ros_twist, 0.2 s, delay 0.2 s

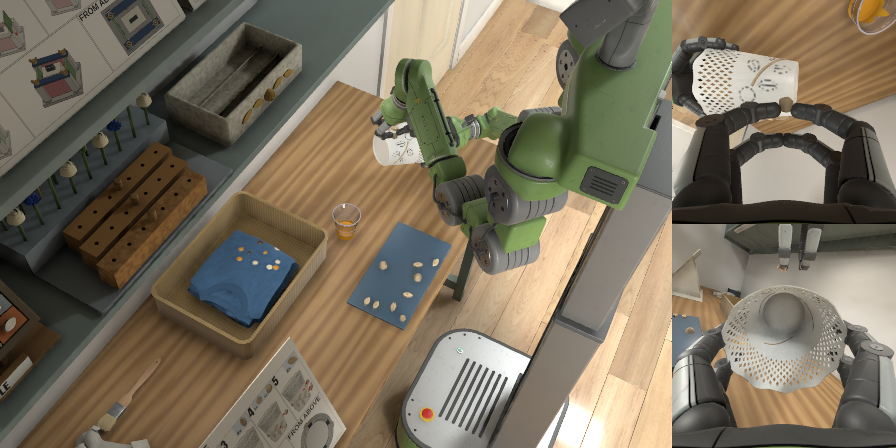R 437 -247 161, 57 81 13, 72 -57 40, 112, tips 18 -65 147, 18 64 147, -18 64 147, -18 -62 147. L 486 -154 257, 23 -22 -95, 63 78 -3, 9, tips 19 14 131, 18 -11 132, -18 -6 129, -18 6 130. Base. Camera -22 1138 1606, 28 -55 -78, -87 -49 3

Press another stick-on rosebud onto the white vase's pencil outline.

right_twist: {linear: {x: 0.000, y: 0.000, z: 0.000}, angular: {x: 0.00, y: 0.00, z: 0.00}}
right_gripper: {position: 0.097}
right_thumb: {thumb_x: 0.000, thumb_y: 0.000, thumb_z: 0.000}
right_index: {index_x: 0.000, index_y: 0.000, index_z: 0.000}
right_middle: {middle_x: 0.000, middle_y: 0.000, middle_z: 0.000}
right_ring: {ring_x: 0.000, ring_y: 0.000, ring_z: 0.000}
left_twist: {linear: {x: 0.012, y: -0.011, z: -0.018}, angular: {x: 0.01, y: -0.01, z: 0.03}}
left_gripper: {position: 0.000}
left_thumb: {thumb_x: 0.000, thumb_y: -0.005, thumb_z: -0.003}
left_index: {index_x: 0.000, index_y: 0.005, index_z: -0.006}
left_middle: {middle_x: 0.000, middle_y: 0.005, middle_z: -0.003}
left_ring: {ring_x: 0.000, ring_y: -0.005, ring_z: -0.003}
cmd_vel: {linear: {x: 0.000, y: 0.000}, angular: {z: 0.00}}
